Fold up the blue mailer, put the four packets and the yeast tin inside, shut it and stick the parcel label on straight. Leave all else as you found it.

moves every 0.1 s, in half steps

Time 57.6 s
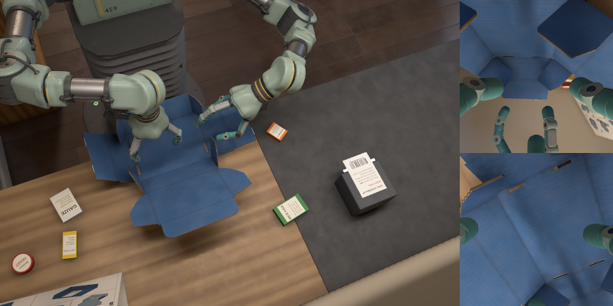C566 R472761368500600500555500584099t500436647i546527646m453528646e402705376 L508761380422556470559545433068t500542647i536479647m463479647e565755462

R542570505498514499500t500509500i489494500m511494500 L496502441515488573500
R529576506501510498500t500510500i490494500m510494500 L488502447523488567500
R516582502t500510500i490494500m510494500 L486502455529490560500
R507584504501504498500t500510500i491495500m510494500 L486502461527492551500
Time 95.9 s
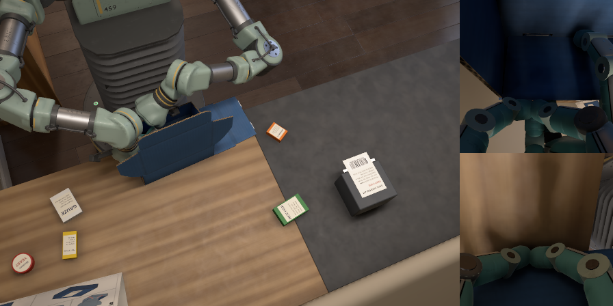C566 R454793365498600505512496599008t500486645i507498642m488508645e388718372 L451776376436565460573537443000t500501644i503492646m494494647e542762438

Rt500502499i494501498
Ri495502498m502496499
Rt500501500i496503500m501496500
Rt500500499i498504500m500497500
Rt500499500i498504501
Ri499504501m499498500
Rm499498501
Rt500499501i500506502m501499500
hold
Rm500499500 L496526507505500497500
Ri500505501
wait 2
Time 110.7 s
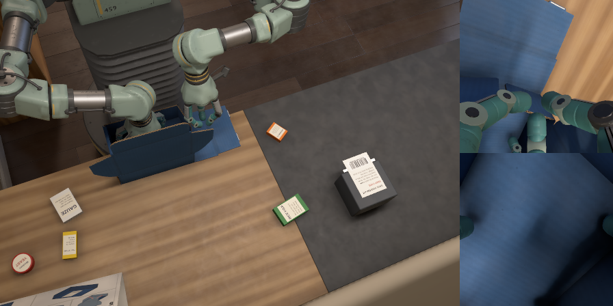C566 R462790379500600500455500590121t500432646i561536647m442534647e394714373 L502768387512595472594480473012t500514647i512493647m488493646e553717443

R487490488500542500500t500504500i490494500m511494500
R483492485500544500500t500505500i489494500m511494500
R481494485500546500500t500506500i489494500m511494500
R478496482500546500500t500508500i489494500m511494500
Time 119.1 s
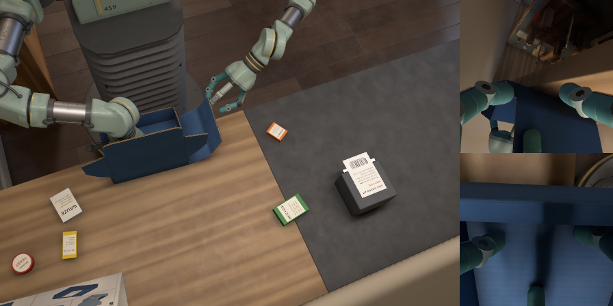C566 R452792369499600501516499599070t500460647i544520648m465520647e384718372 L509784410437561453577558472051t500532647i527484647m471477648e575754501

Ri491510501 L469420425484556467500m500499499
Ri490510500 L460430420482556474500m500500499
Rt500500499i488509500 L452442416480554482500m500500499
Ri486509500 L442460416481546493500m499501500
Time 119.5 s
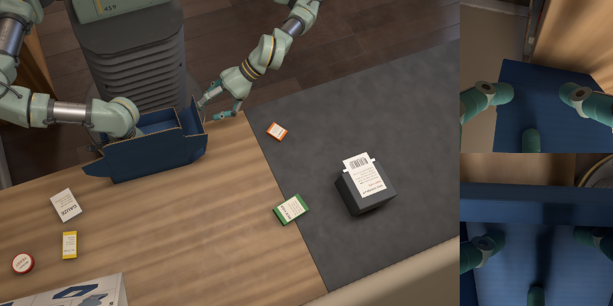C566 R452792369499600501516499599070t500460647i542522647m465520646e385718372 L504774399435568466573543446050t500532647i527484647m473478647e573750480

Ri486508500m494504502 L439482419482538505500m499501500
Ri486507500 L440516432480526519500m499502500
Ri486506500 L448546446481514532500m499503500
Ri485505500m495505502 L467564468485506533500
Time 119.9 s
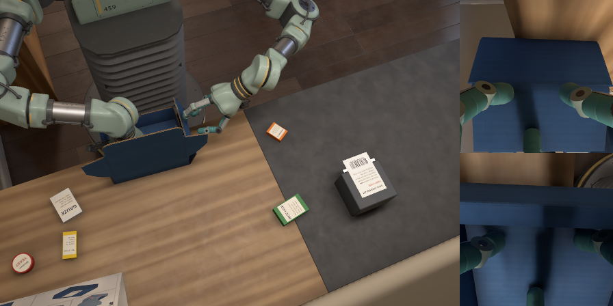C566 R452792369500600501516499599068t500460646i539524647m464520646e384718372 L495773388426560471559540430049t500532647i527484647m473480646e567754467

Rt500500501i485504500 L484568483488502528500m498504501
Ri485503500m496505502 L495558495m498504501
Ri485502500 L497548497496500505500m499504500
Ri486501500 L494538498502500492500
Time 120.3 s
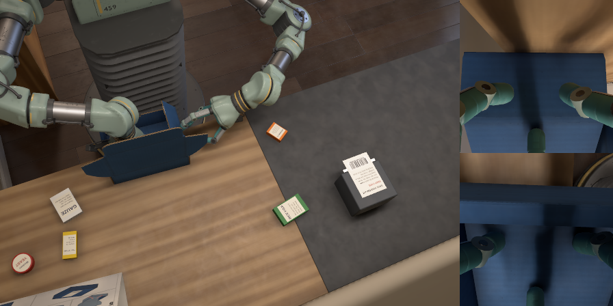C566 R452792370499600501516499599067t500460647i535524647m464519646e384718372 L493782386419549469554543428050t500532647i527484647m469483647e564764469

Ri487500499m496505502 L492534498507498481500
Rm496506502 L488530497511500476500m505505500
Ri488499500 L488524497512500472500m509508499
Rt500501500i490500500m496507503 L489514495513500468500m512509499
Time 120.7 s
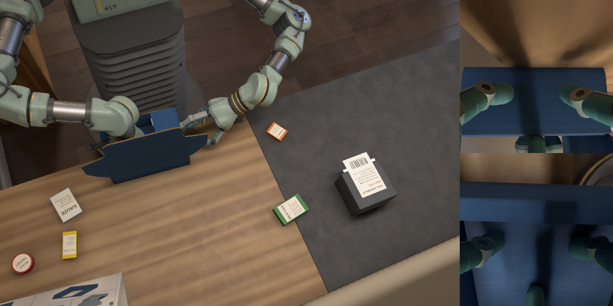C566 R453792370500600500517500599063t500459647i530524646m465519646e384718372 L493785386422555470556541428055t500532647i527484647m463479648e564762467

Ri493498500 L490508497514500464500m514510498
Ri494497500 L488504497517498461500m516511498
Ri494499500 L488504497518498457500m517511498
Rt500501500m495508502 L489502495519498455500m517511497
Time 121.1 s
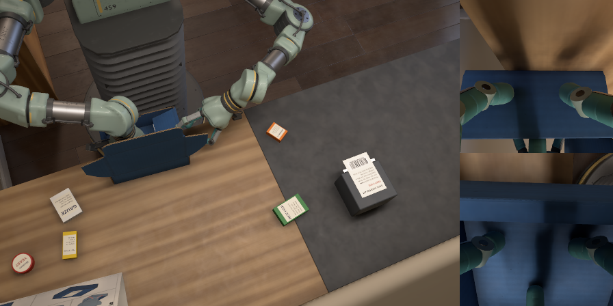C566 R453792370501600501517499599062t500460647i530524646m466518647e384718372 L492785386431567474562536430053t500532647i527484647m465481647e564755461

Ri495498500 L491502495519498453500m518511497
Ri496498500m495509502 L493504496519498453500m518511497
L492506498519498453500m517510497
Ri497497501 L494508498519498453500m517510497
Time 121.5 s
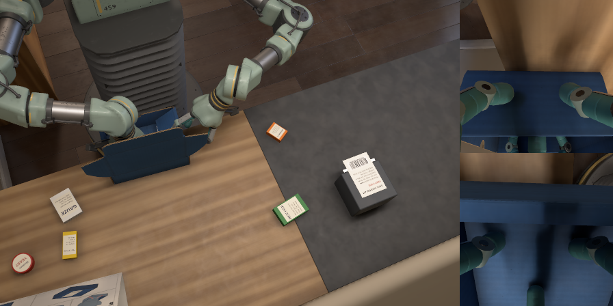C566 R453792370501600501517499599063t500460647i530524646m466519647e384718372 L490783385449583480569527433049t500532647i527484647m471484647e561745453

Ri498497501 L494512498519498453500
Ri500494501m495509501 L496512499519498453500
L498512499519498453500
Ri501493501m495509501 L498512499519498453500m512506496
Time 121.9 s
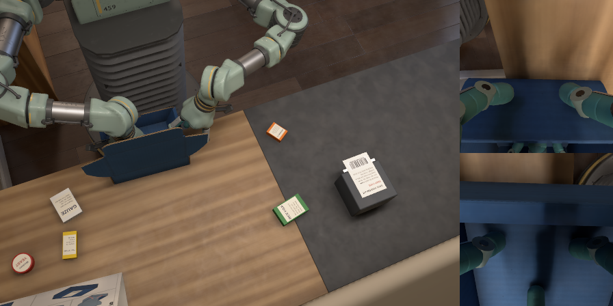C566 R453792370501600501517499599063t500460647i530524646m466520647e384718372 L489784385468594488574517435045t500532647i527484647m475487647e555736444

Ri500494501m495509501 L498514499519498455500
Ri501494501 L498518499519498455500m510505497
Ri502494501 L500520500516498457500m509504497
Ri503493501 L502518501513498466500m508503498
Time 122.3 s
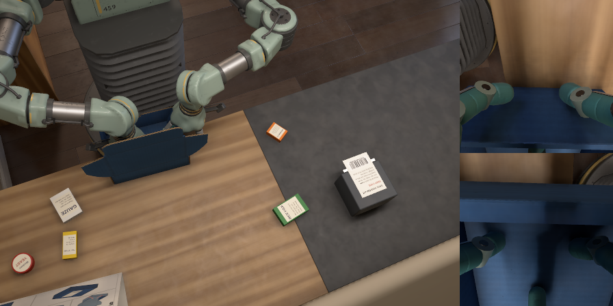C566 R453792370501600500517499599064t500460647i530524646m465521646e384718372 L488786384489599496577506436045t500532647i527484647m476486646e546728435

L506514502508498477500m507503498
Ri504492501
Rm495506502 Lm506503499
Ri505492502 Lm505503499
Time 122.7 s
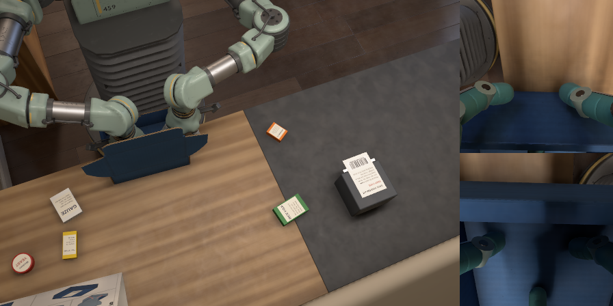C566 R453792370501600500517500598064t500460647i531524646m465522646e384718372 L488787384497600499577502436045t500532647i527484647m475486645e542725432

Ri506491502m495505502 Lm505502500
Ri506491502 L508508502m505502500
Ri507491502 L500506500501502496500m505502500
Ri508490502m495505502 L491506495502506494500m505503500
Ri509491501 L485512494m504503500
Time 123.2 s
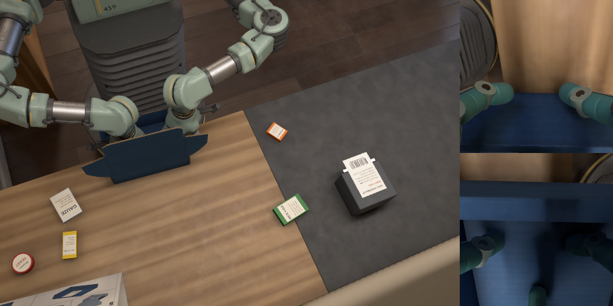C566 R453792370501600500517499598063t500460647i532520646m465521647e384718372 L488787384498600499577501436046t500532647i527484647m474484646e541725431

Rm495504502 L485516494502506494500
Ri508493501 L488518497m501501500
Ri508495501 L494516498
Rm494504501 Lm499500500
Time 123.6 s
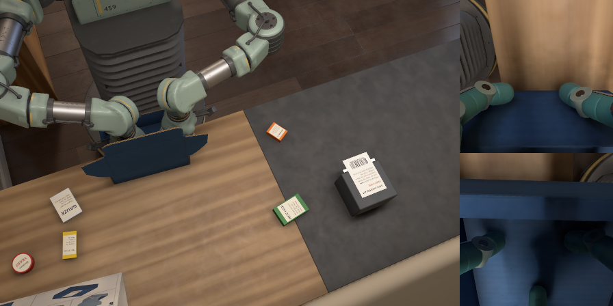C566 R453792370501600500517499598063t500460647i534517646m466521647e384718372 L486789383500600500575500434045t500532647i527484647m476486646e539726430

Ri508497502 L500506500
Lm498499500
Ri508498502m493503502
Lm498499500
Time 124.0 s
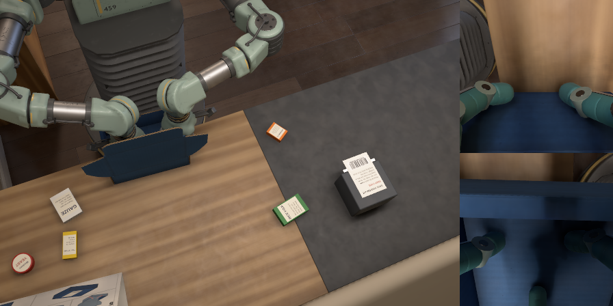C566 R453792370501600500517500599063t500460647i534517646m466521646e384718372 L486790383500600500575500434046t500532647i527484647m474485646e539726429

Ri508499502
Ri508500502 L500500500
hold
Ri509501502m492502502 Lm509505500
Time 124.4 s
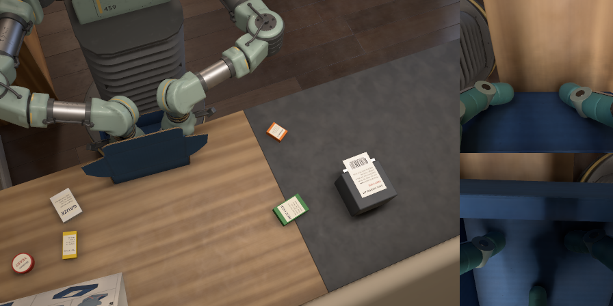C566 R453792370501600500517500599063t500460647i534517646m466521646e384718372 L486790383500600500575500434048t500532647i527484647m472484647e539726429

Lm509505502
Ri509502502
hold
Ri509503503m492501502
hold
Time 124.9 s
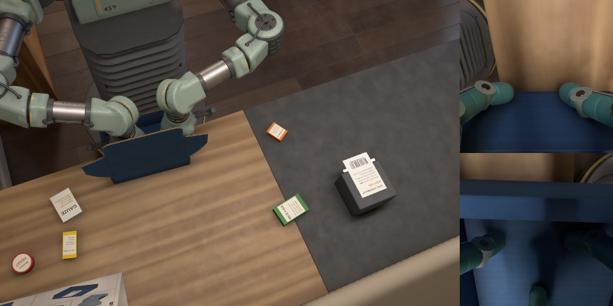C566 R453792370501600500517499599063t500460647i534518646m466521647e384718372 L486790383500600500575500434044t500532647i528484647m477487649e538726429

Ri510504503
hold
Ri510505502
Rt500499500i511505502m492500501
Ri511506502
hold
Ri511507503m491499502
Ri512507503
hold
Ri512508503 Lt500495500i496502500m506504497
L502500501t500488500i489506500
Ri513509503m491498502 L506500502t500487500i499500500
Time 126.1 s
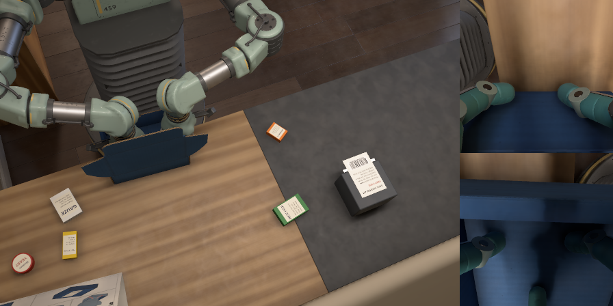C566 R453792370501600501516499599063t500460646i534518646m466521646e384718372 L486790383500600500575500434041t500529647i526486647m478487649e539726429

L508500502t500486499i501499499m505503498
Ri513510503 L507500504t500488494i484508493m521513490
L507500504t500478486i469518481m536522476
Rt500498501m491498502 L507500504t500470479i462522471m544527463
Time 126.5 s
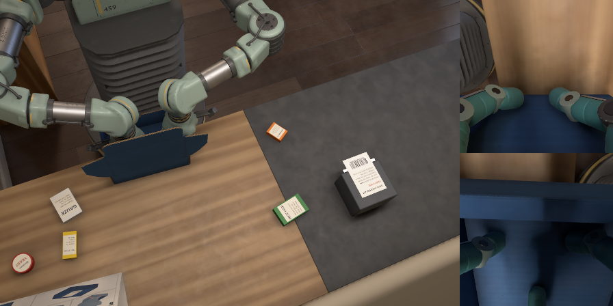C566 R453792370501600501516499599063t500460646i534518646m465521647e384718372 L487791383500600500575500434027t500521646i516493643m478486648e539726430

Ri513511503 L509498505t500473482i469515476m544526464
Rm491497502 L505494504500500500500t500476485i477507484m540524466
Ri513511502 L503490503t500481489i481505489m530518476
Ri513511502 L505490504
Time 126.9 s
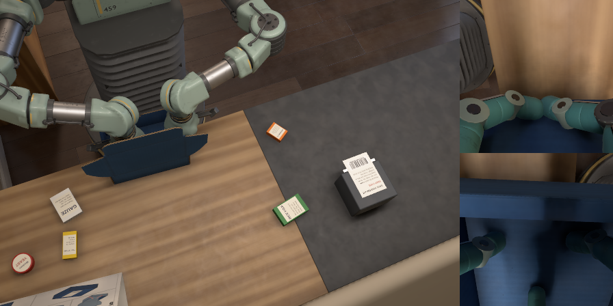C566 R453792369501600501516499599064t500461647i534519647m465521647e384718372 L488791384500600500575500434004t500512641i506502636m489493643e540726430

R495526505i513512502m492497501 Lt500481488i481506487m532519474
L503494503m532519473
Ri514512502 L503496503t500482488i482506487m531519474
Ri514512502 Lt500483489i484505489m530518476
Rm494497501 Lt500484489m529517477
Rt500497501i514513502 Lt500485490i485504490m528517478
Rm495497501 Li486504490
hold
Rm496497501 Li486504491m527516479
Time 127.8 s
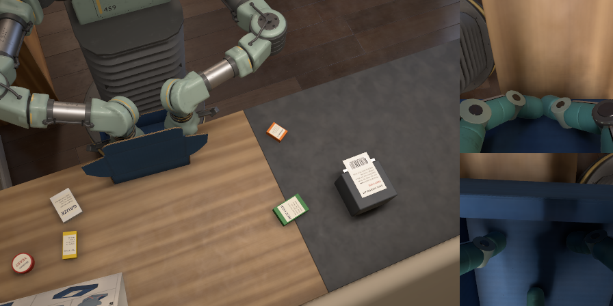C566 R453792369501600500516500599064t500461647i534519646m463520647e384718372 L488791384500600500575500434005t500511642i506502638m488493645e540726431

Ri515513502
Rt500496500m497497501 L504498501t500489493i490503493m521513485
L504500501t500496498i496501498m508505496
Rt500496500i515514502 Lt500501500i501500500m499500500
Rm498497500 L504496501t500502500i502499500m499499500
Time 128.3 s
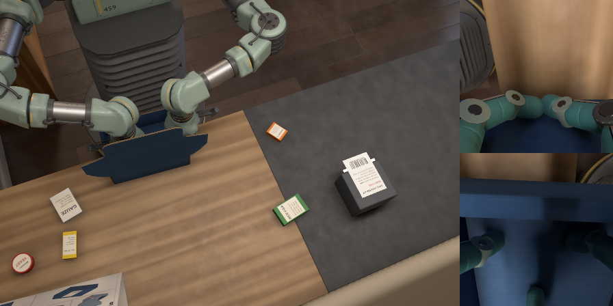C566 R453792369501600501516499599065t500459647i534519646m463520647e384718372 L488791384500600500575500434008t500513643i507502638m486492646e540726431

L502492499
L501490498t500499499m501500499
Ri515515502m499498501 Lt500499500
Lt500499500m502502499
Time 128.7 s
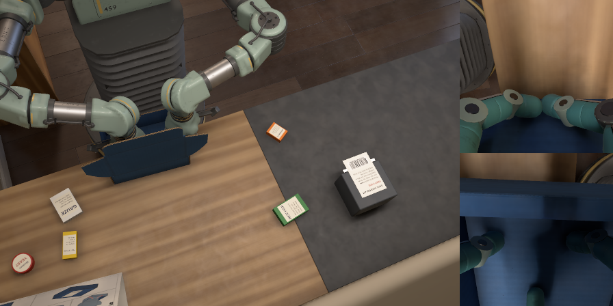C566 R453792369500600500516499599065t500459647i535519646m463520646e384718372 L488790384500600500575500434010t500513642i508501638m484490646e540726431

L500496500
Ri515516502m500498501 Lm503503498
Rt500499501
Lm504503498
Rt500499500m501497500
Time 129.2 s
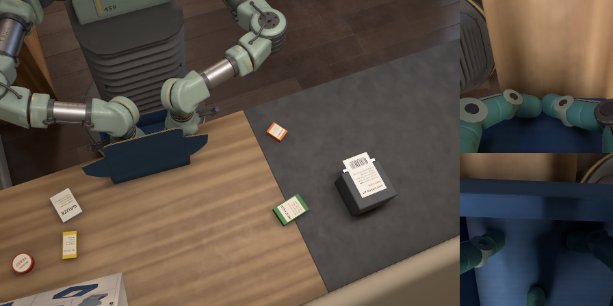C566 R453792369501600500516499599065t500459647i535519646m464520647e384718372 L488790384500600500575500434010t500513643i508501638m485491645e540725431

Ri515516501
L500494500t500506501i507495503m497499499
L500486500t500510503i510491506m494497500
Rm502497501 L500466500t500510503i511489507m493497500
